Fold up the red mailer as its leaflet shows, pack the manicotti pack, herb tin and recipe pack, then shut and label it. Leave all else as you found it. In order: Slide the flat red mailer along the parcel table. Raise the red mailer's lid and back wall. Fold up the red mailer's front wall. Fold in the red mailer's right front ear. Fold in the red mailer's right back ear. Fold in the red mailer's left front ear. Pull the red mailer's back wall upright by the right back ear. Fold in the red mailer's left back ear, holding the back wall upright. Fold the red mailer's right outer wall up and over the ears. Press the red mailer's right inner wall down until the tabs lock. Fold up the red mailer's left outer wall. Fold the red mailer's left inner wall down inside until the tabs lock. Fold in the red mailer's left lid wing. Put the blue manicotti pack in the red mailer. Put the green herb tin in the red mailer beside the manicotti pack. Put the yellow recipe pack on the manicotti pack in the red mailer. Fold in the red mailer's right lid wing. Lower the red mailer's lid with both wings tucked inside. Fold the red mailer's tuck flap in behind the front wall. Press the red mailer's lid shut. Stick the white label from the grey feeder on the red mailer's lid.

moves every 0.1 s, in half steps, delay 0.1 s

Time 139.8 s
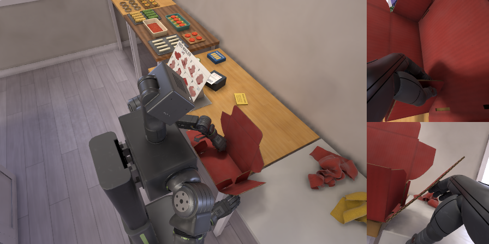C550 R549746347548559565568428515081t512490603i518589604m503590605r489590602l477588586e495703252 L548753419516597520423500564000t514464603i518455606m504456605r490457601l477460591e454719448

hold
hold
Ri501500500
hold
hold
Lt504466477m501510494
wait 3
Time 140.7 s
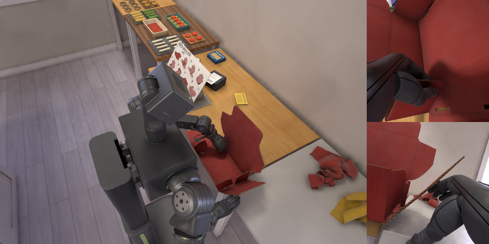C550 R549746347548559565568428515081t512490603i518589604m503590605r489590602l477588586e495703252 L548753419516597520423500564000t514465603i518455606m508456604r490457601l477460591e454719448

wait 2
Lm497511493
Ri501500499
Ri501499500
Ri501499500 Lm502509495l501501500
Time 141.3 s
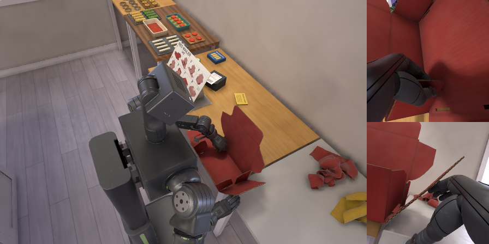C550 R549746347548559565568428515081t512490603i518588604m503590605r489590602l477588586e495703252 L548753419516597520423500564000t513464603i518455606m501457604r490457601l477460591e454719448

Ri501498501
Ri501497501
Ri501496501
Ri501497501
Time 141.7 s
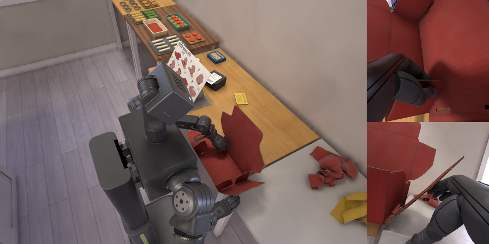C550 R549746347548559565568428515081t512490603i518585605m503590605r489590602l477588586e495703252 L548753419516597520423500564000t513464603i518455606m503456604r490457601l477460591e454719448

Ri501497501
Ri500497501
hold
Ri500499500
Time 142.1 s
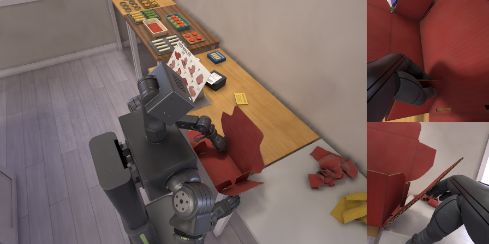C550 R549746347548559565568428515081t512490603i518581606m503590605r489590602l477588586e495703252 L548753419516597520423500564000t513464603i518455606m503456604r490457601l477460591e454719448

hold
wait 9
Lt503466477m501510494
hold
hold
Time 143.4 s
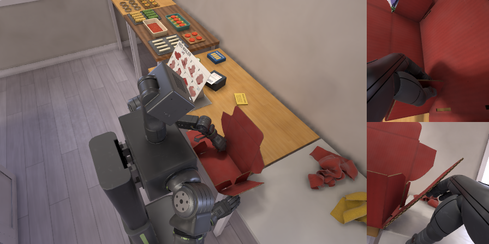C550 R549746347548559565568428515081t512490603i517580606m503590605r489590602l477588586e495703252 L548753419516597520423500564000t513465603i518455606m505456604r490457601l477460591e454719448

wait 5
Ri500501500
hold
hold
Ri500501499
hold
Ri501501500
Ri501500501
Ri501499501
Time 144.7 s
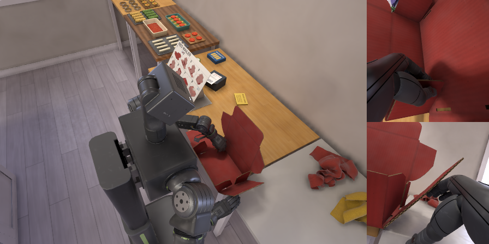C550 R549746347548559565568428515081t512490603i517581606m503590605r489590602l477588586e495703252 L548753419516597520423500564000t513465603i518455606m506456604r490457601l477460591e454719448

Ri501500500 Lm499511494r500501500l502502499
Ri501502499
hold
Lm503509495r500502499l501501499
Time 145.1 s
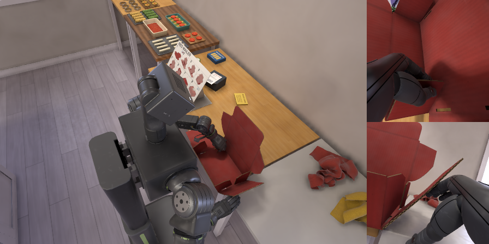C550 R549746347548559565568428515081t512490603i518580606m503590605r489590602l477588586e495703252 L548753419516597520423500564000t513465603i518455606m501457604r490457601l477460591e454719448

Ri500500501
hold
Ri500501500
Lm499511494
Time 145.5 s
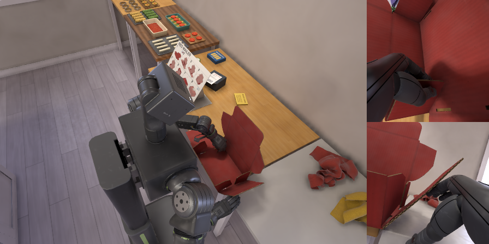C550 R549746347548559565568428515081t512490603i517581607m503590605r489590602l477588586e495703252 L548753419516597520423500564000t513465603i518455606m505456604r490458601l477460591e454719448

Ri501503498
Ri501507497
Ri501509497
Ri501511496 Lm501510494l501501500
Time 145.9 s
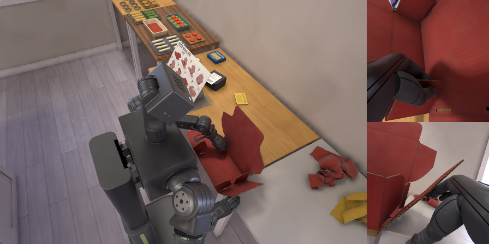C550 R549746347548559565568428515081t512490603i517580607m503590605r489590602l477588586e495703252 L548753419516597520423500564000t513465603i518455606m503456604r490457601l477460591e454719448

Ri501511496
Ri501510496
Ri501509496
Ri501508496
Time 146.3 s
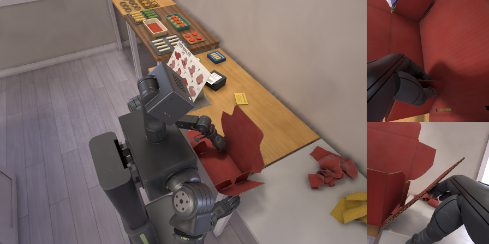C550 R549746347548559565568428515081t512490603i517587605m503590605r489590602l477588586e495703252 L548753419516597520423500564000t513465603i518455606m501457604r490458601l477460591e454719448

hold
Ri501507497 Ll500501500
hold
hold
Ri501504498
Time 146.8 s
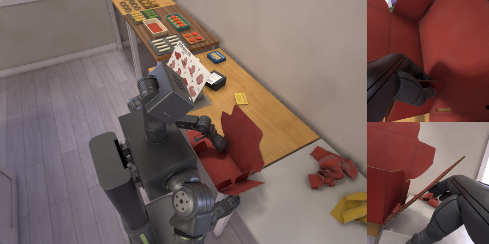C550 R549746347548559565568428515081t512490603i518591603m503590605r489590602l477588586e495703252 L548753419517597520423500564000t513465603i518455606m501457604r490458601l477460592e454719448

hold
Lt503466477i498525486l499500500
Ri501503498
hold
Ri501503499
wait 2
Ri501502499 Lt502466478m503510494l501500500
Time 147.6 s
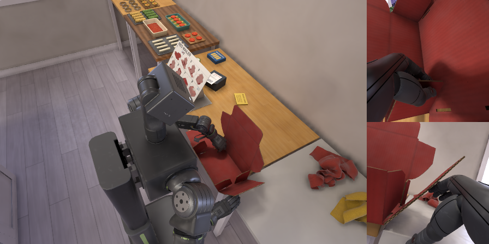C550 R549746347548559565568428515081t512490603i518591603m503590605r489590602l477588586e495703252 L548753419517597520423500564000t513465603i517455606m501457604r490458601l476460592e454719448

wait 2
Ri501501500
Ri501500500
hold
Ri501499500
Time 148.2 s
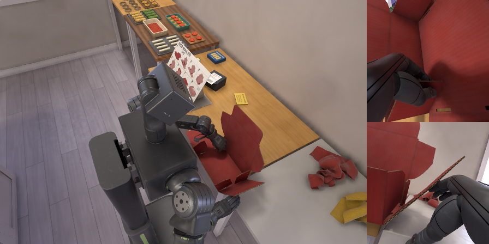C550 R549746347548559565568428515081t512490603i518590604m503590605r489590602l477588586e495703252 L548753419517597520423500564000t512465603i517455606m501457604r490458601l477460592e454719448

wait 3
Ri500499500
Ri500498500
Ri500497501
Ri501496501
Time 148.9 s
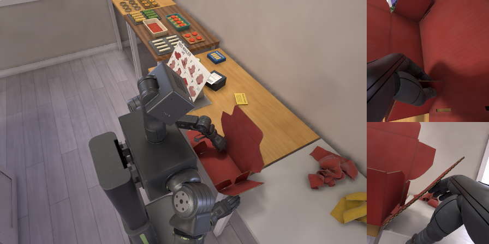C550 R549746347548559565568428515081t512490603i517587604m503590605r489590602l477588586e495703252 L548753419516597520423500564000t512465603i517455606m501457604r490458601l477460592e454719448

Ri501496501 Lm503511493r500501500l500501500
Ri501496501
Ri500496501
R491500506500502500500i500496501 Lm501510494r500502499
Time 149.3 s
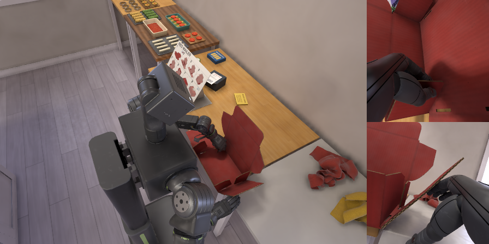C550 R549746347548559565568428515081t512490603i518582605m503590605r489590602l477588586e495703252 L548753419516597520423500564000t512465603i517455606m503457604r490457601l477460592e454719448

R478502512500508502500i500497501
R468506521500512502500i500498501
R463506526500516502500 Lt502465477i498524487m499509495l500500499
R470504533500516502500e439526546
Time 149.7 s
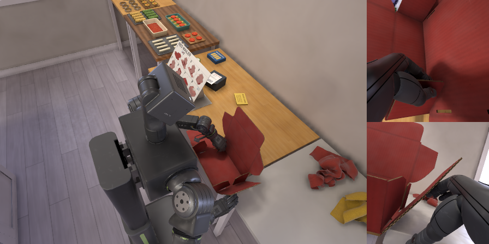C550 R546747349551559562569429511081t512490603i517578607m503590605r489590602l477588586e489706255 L548753419516596521423499564000t512465603i517455606m506456604r489458601l477460592e454719448

R479502539499516504500i501500500
R487500538499516504500i501501500 L498504500
R495498530497514504500 L494514497
R498494520496510501500i501502499 L491522496
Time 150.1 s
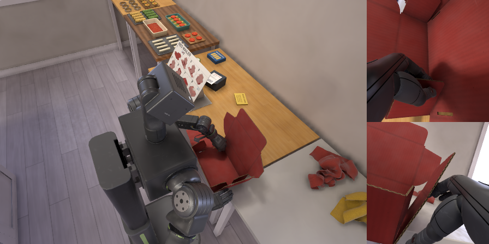C550 R542747355556560557571430504081t512490603i517578607m503590605r489590602l477588586e479710264 L548754419516597520423500564000t512465603i518455606m504456604r489457601l476459592e454719448

R500494514496508501500i501503499 L489530494
R500494510496508499500 L491528496
Ri502504499
Lt507465477r501503499l501501500
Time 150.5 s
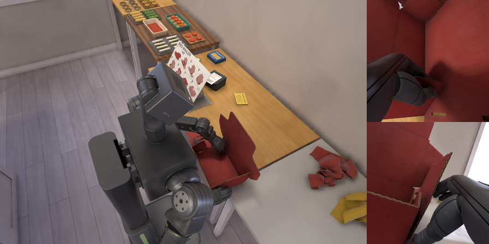C550 R542746357559562552572430502081t512490603i517579606m503590605r489590602l477588586e475711268 L547756419518596521423500564000t512465603i517455606m504457604r490458601l477460591e452719447

Ri502503500
hold
R502500500500498500500
Ri502501500
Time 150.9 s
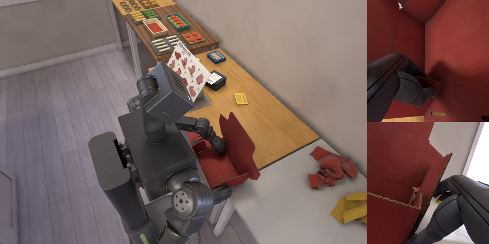C550 R542746357559562551572430502081t512490603i517581606m503590605r489590602l477588586e475711268 L547756419518596521423501564000t513465603i517455606m504457604r490458601l477460591e452719447

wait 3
R500498502
Ri502502499
hold
hold
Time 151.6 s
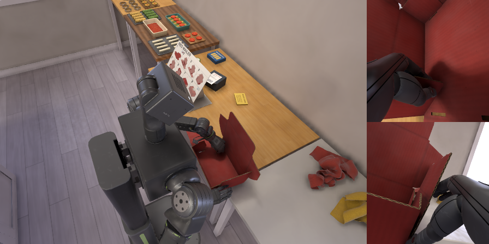C550 R542746357559562552572430502081t512490603i517581606m503590605r489590602l477588586e475711268 L547756419518596521423500564000t513465603i517455606m504457604r490458601l477460591e452719447

Ri502500501
Ri502499501
hold
Ri502501499
Ri502502499
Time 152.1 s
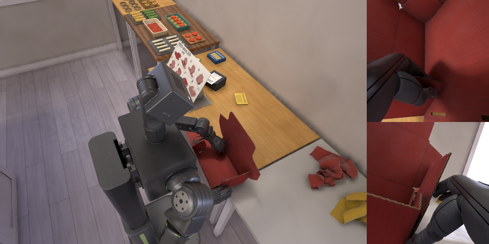C550 R542746357559562552572430502081t512490603i518580606m503590605r489590602l477588586e475711268 L547756419518596521423500564000t513465603i517455606m504457604r490458601l477460591e452719447

Ri502503499
hold
Ri501502500
Ri501501500
hold
Ri501499500
hold
Ri501499501
Ri501498501
Ri501499500
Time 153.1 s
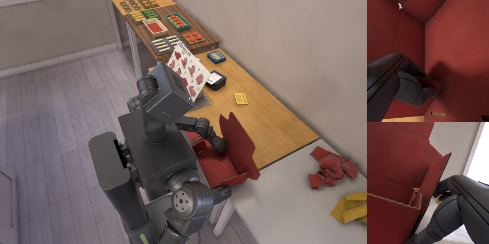C550 R542746357559562552572430502081t512490603i517580607m503590605r489590602l477588586e475711268 L547756419518596521423500564000t513465603i517455606m504457604r490458601l477460591e452719447

Ri501501499
hold
Ri501500500
Ri501499501
Ri501498501
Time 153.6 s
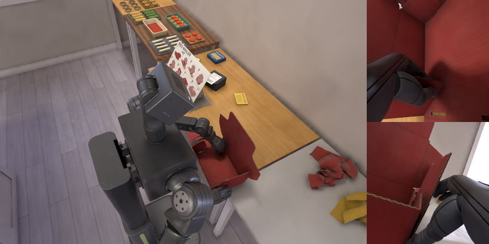C550 R542746357559562552572430502081t512490603i517580606m503590605r489590602l477588586e475711268 L547756419518596521423500564000t513465603i517455606m504457604r490458601l477460591e452719447

hold
Ri502500500
Ri502501499
hold
Ri501501500
Ri501499501
Ri501498501
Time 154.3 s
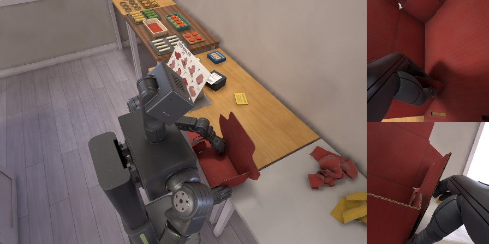C550 R542746357559562552572430502081t512490603i518581606m503590605r489590602l477588586e475711268 L547756419518596521423500564000t513465603i517455606m504457604r490458601l477460591e452719447

Ri501499500
Ri501501500
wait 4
Ri502501499
Ri502502499
hold
Ri501500500
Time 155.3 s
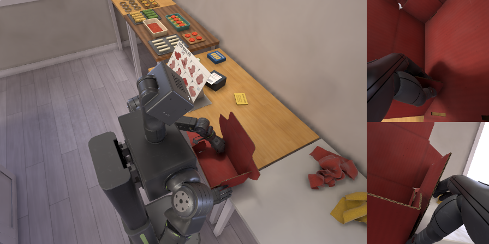C550 R542746357559562552572430502081t512490603i518581606m503590605r489590602l477588586e475711268 L547756419518596521423500564000t513465603i517455606m504457604r490458601l477460591e452719447

Ri501499501
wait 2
Ri501501499
Ri501502499
Ri501503499
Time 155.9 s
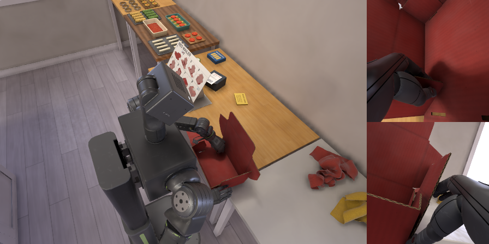C550 R542746357559562552572430502081t512490603i517580606m503590605r489590602l477588586e475711268 L547756419518596521423500564000t513465603i517455606m504457604r490458601l477460591e452719447

hold
Ri501502500
Ri501501500
R500500500i501499500
R488498498502502500500i501500500
R474494495502504500500i501499500
R470490507500508500500i501500500
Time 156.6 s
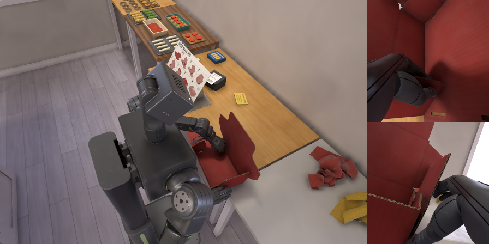C550 R540746357559562552572430501081t512490603i517582606m503590605r489590602l477588586e474711268 L547756419518596521423500564000t513465603i517455606m504457604r490458601l477460591e452719447

R478486522498508500500i501498501
R499488530496508499500i501497501
R521494530496506499500
R530498528494504501500i503502500
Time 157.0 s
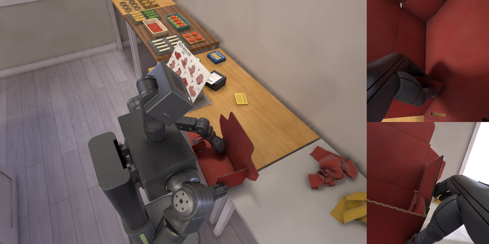C550 R539744360562562547572430498081t512490603i515578606m503590605r489590602l477588586e470712273 L547756419518596521423500564000t513465603i517455606m504457604r490458601l477460591e452719447

R529502530494504501500
R516504533489502502500i506502500
R506506536486500501500i508499500e491516537
R500506535477496504500e495514530 Le499498504
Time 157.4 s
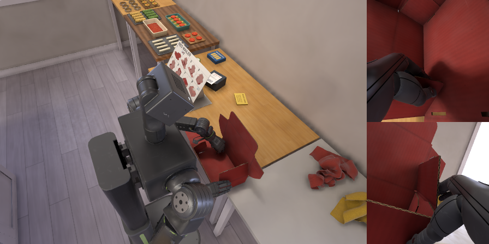C550 R542744364563565542572431498081t512489603i514585605m503590605r489590602l477588586e468715279 L547756419518596521423500564000t513465603i517455606m504457604r490459601l477460591e452719447

R498508536472492507500t501500500e504514523
R500508536470482511500i507493502e517514509
R500508535470472511500t502500500i507491503e532514491
R502506525474462512500i507488503e539510474
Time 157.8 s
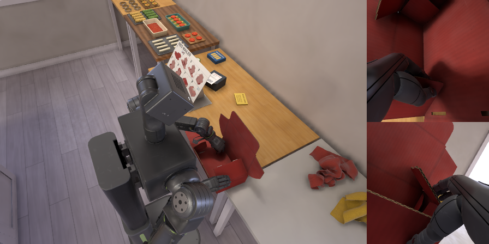C550 R542745369558573536574435514081t512489603i517589603m503590605r489590602l477588586e470717281 L547756419518596521423500564000t513465603i517455606m504457604r490459601l477460591e452718448

R503502519478458510500t502501500i506486504m501499500e547508466
R503500515480456511500t501502500
R502498511480456509500t501503501i501489503
R503498509481458507500t501504501i500492501
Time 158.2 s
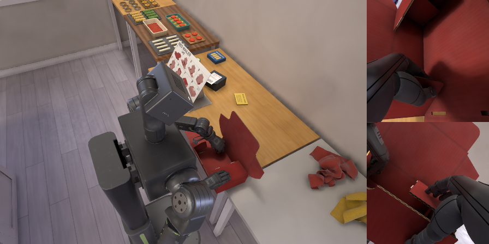C550 R541745372544581539571442540081t514489602i522582606m504590605r489590602l477588586e479718275 L547756419518596521423501564000t513465603i517455606m504457604r490459601l477460591e452719448

R501500504479458504500t500505501i499493501
R501502504479458504500t499506501i499495500
R500502502479460504500t498506502i498496501
R502502500483472503500t496505501i499495501
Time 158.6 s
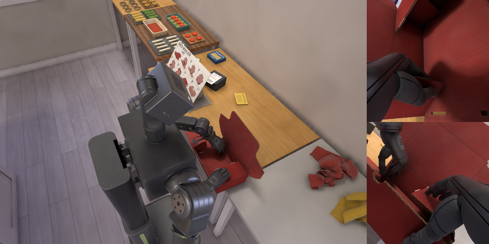C550 R541744373533586538560449562081t517491603i520581606m504589605r489590602l477588586e497718268 L547756419518596521423500564000t513465603i517455606m504457604r490459601l477460591e452719448

R502502498489484502500i499494501
R502502500t494504500i499495501
Rt493503500
Rt493502500
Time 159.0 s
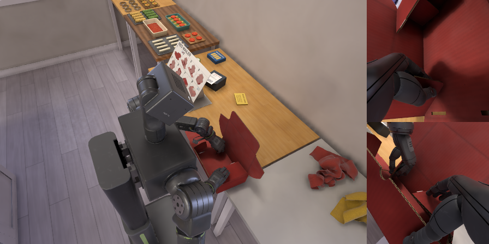C550 R540745373530588537556452568081t516492603i518582606m504589605r489590602l477588586e503718266 L547756419518596521423501564000t513465603i517455606m504457604r490459601l477460591e452719448

Rt493502500i500495501
Rt493503500
Rt493504500
Ri500496500
Rt493503500
Rt494503500i501497500
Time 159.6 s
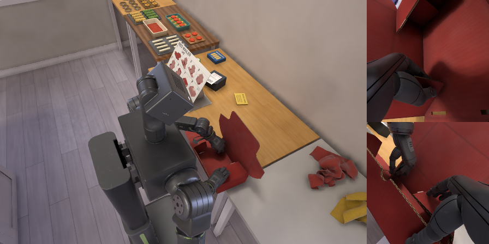C550 R540745373530588537556453568081t513492603i517582606m504589605r489590602l477588586e503718266 L547756419518596521423500564000t513465603i517455606m504457604r490459601l477460591e452719448

Ri501496501
Ri500494502
Ri500494502
Ri500495501
Ri501496500
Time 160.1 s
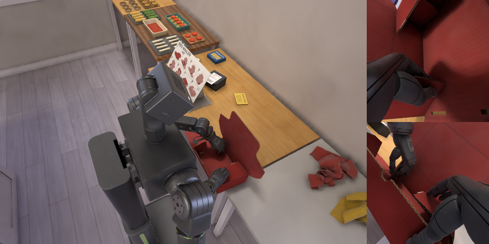C550 R541744373530588537556453568081t512492603i517581607m504589605r489590602l477588586e503718266 L547756419518596521423501564000t513465603i517455606m504457604r490459601l477460591e452719448

Ri501498500
hold
hold
hold
